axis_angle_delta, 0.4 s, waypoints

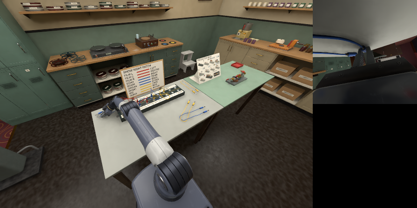R 773 221 16, 22 74 -64, -96 29 0, 12. Base. Head -31 45. Camera 11 111 762, 60 -37 -71, -52 -85 0

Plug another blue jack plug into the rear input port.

position: -1.4 -0.7 3.8; rotation: -0.48 0.32 0.82 1.1; gripper: 0.1
base: 0.0 0.0 0.0
